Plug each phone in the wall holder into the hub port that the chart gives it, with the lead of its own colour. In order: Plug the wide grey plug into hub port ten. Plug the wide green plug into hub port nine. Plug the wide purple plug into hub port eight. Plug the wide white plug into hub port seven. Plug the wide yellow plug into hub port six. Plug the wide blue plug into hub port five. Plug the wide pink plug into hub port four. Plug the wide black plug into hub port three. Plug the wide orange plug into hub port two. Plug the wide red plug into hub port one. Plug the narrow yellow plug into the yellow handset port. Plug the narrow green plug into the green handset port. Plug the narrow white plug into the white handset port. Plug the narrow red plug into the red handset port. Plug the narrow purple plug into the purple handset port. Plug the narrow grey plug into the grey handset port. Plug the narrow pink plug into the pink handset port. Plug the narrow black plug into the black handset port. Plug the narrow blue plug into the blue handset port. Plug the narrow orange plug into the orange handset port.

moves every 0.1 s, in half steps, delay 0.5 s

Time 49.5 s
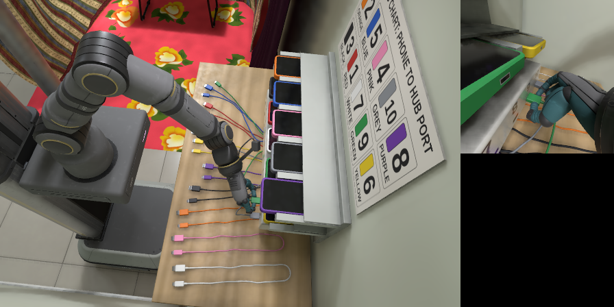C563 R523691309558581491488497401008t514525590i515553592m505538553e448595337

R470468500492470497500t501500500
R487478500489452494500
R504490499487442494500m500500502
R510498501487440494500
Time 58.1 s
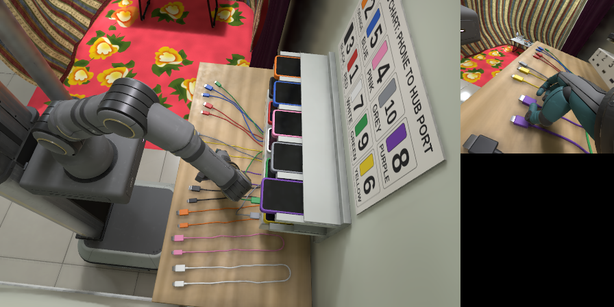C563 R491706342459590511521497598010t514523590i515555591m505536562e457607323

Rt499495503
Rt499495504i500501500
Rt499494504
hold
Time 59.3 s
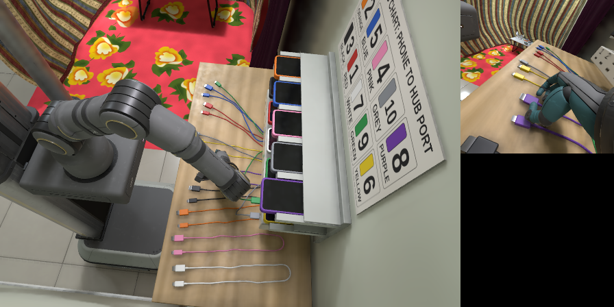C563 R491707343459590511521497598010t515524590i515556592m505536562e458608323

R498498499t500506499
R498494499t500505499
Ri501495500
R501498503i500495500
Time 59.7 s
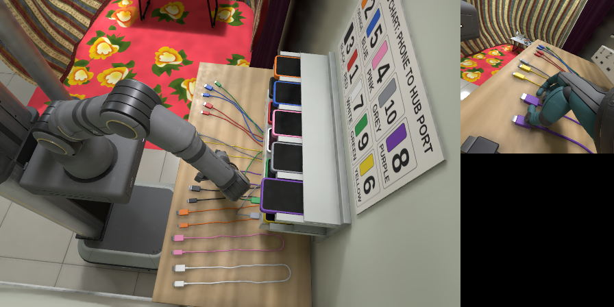C563 R491708343459590511521498598013t514520592i515556592m505536562e458608323

R503504510t500498499i500498499
R503510516t500501498i500497497m500500499
R502512513m500500497
R500512506t500504499i500497499
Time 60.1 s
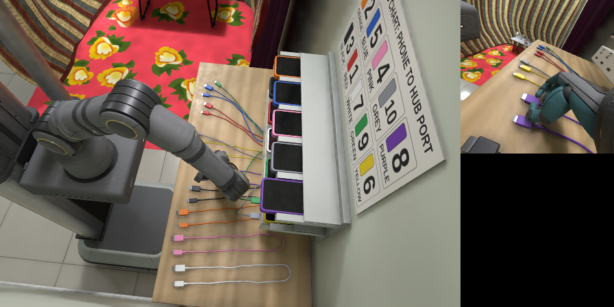C563 R491708343459590511521498598006t514525591i515551592m505536562e458608323

R499512502m500500497
Rm500500497
hold
hold
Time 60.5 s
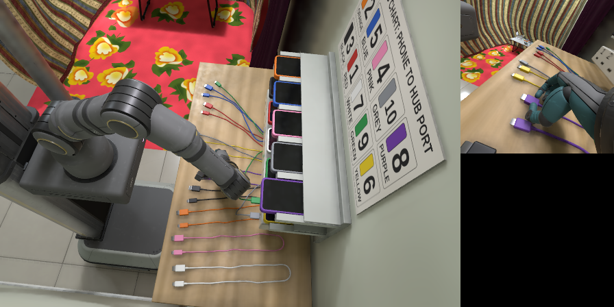C563 R491708344459590511521497598006t515524590i515550591m505536561e458608324

hold
Rt500505498i501495498m500501499
Rt500508497i502492497
R499502502t500512495i502488494m500501498
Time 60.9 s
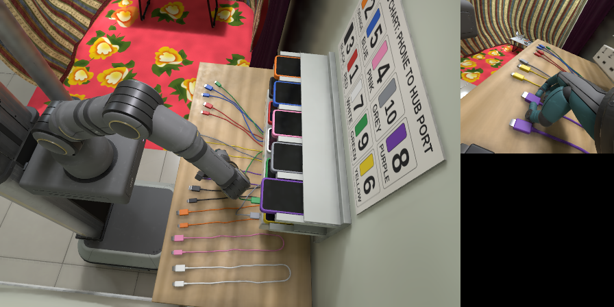C563 R491709345459590511521497598006t515524590i515550592m505536558e459609324

R499498502m500500498
R499494502m500500498
R500488500m500500498
R501482498
R501476498
R501474498
R500474500
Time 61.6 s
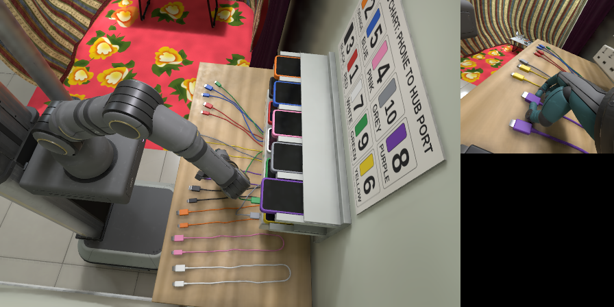C563 R491709345459590511521497598006t515525591i515550592m505537555e459609324

R500480500
hold
hold
hold
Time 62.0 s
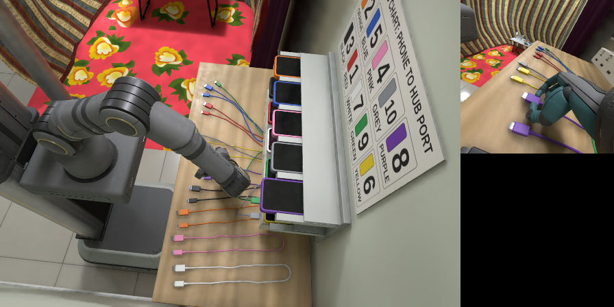C563 R491706345459590511521497598006t514525591i515550592m505537553e458607324

hold
R501478498
R502454494502504501500
R506428487506518502500
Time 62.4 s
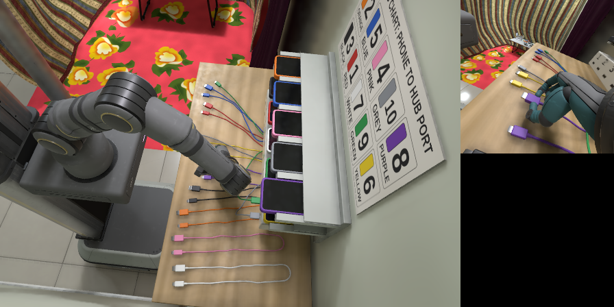C563 R491703345459590511521497598006t514525591i515550592m505537553e456605325

R511416481513536505500e456460481
R517420474520552505500
R523432470523560506500
R528452467524564504500
R533466465523566501500
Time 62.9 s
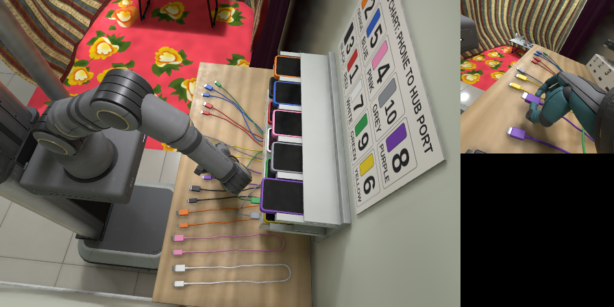C563 R491699345459590512522497597006t514525591i515550592m505537553e455604325

R535480466522568499500
R535488466520568498500
R534494467517568500500
R534498469513568498500
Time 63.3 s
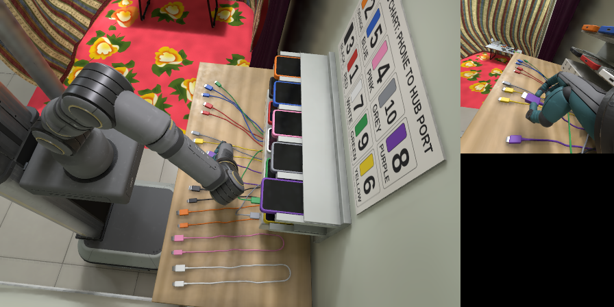C563 R494686341463587533549488586006t514525591i515550592m505537553e448598322

R535502472511570498500
R533504471510570497500
R533506473507570498500
R532508475506570500500
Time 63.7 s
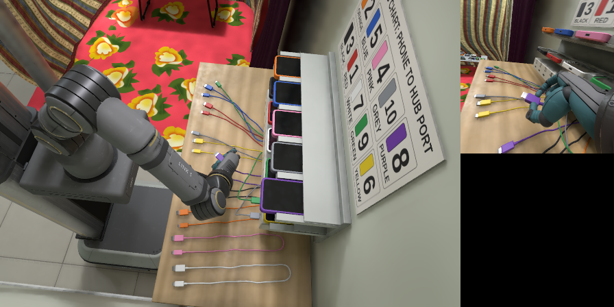C563 R500683337480582554577479560006t514525591i515550592m505537553e444595319

R529508476504570501500
R529508478503570503500
R526508479503570503500
R525508481502568505500
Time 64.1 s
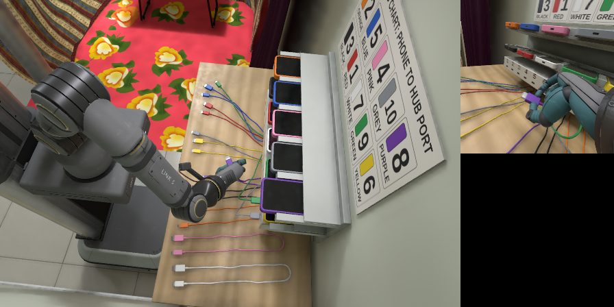C563 R507683332505578563594475524006t514525591i515550592m505537553e440593318

R522508484502566505500
R520506484502564505500
R519506488502560505500
R517504489504558508500
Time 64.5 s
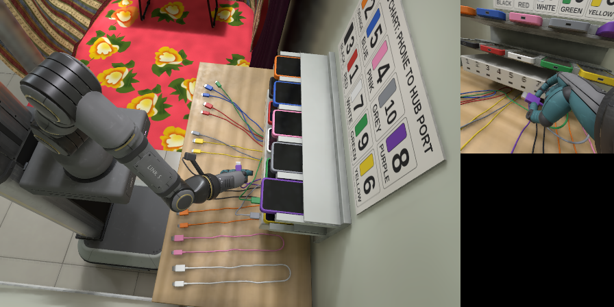C563 R513684328529576558596475484006t514525591i515549592m505537553e437591320

R514506490504556508500
R511504491504554508500
R511504491504552506500
R511504493504552506500
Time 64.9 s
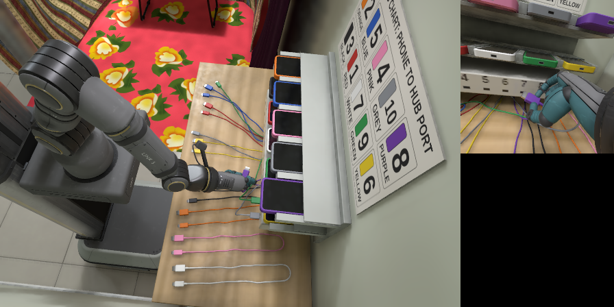C563 R517685324546576545584479449006t514525591i515549592m505537553e436589325

R507504492506552506500
R504504493506554506500
R500504494508554507500
R498504495509556505500t503512495i502489493
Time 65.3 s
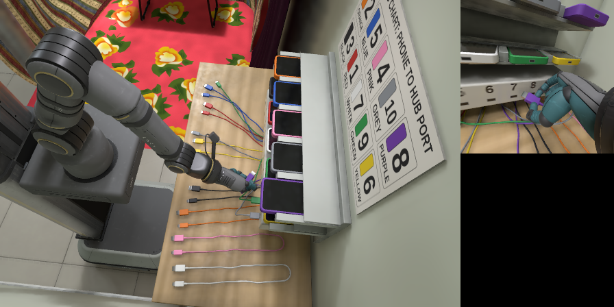C563 R519686322555578531564484425006t514525591i515549592m505537553e436588330

R491502497509560505500
R484504497511564506500
R477506500511564506500
R476510502511558506500
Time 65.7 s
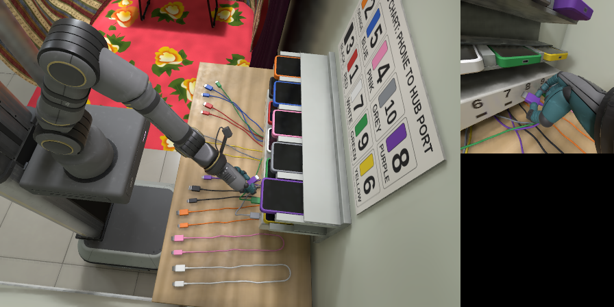C563 R521687320560578516540488409006t514525591i515549592m505537553e438589336

R490520503509540505500
R509528499506522502500
R516524497502508501500
hold
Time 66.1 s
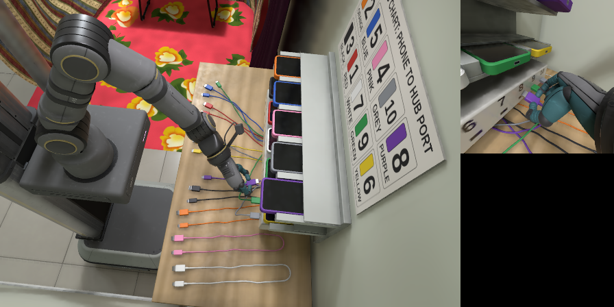C563 R519687319560580500508494400006t515525591i515549591m505537553e440590341

hold
hold
hold
R504502499500496500500
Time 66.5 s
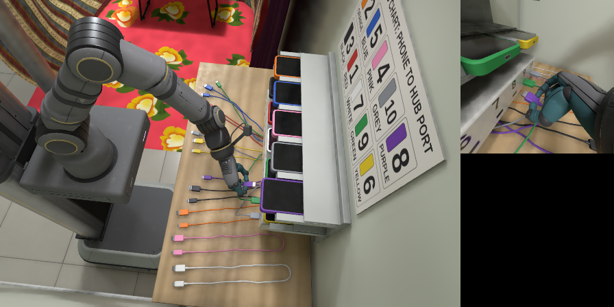C563 R518691320558581491486499401006t515525591i515549591m505537553e444593342

R509504499500492500500
R512508496500490500500
R512508496503490499500
hold
R505502498
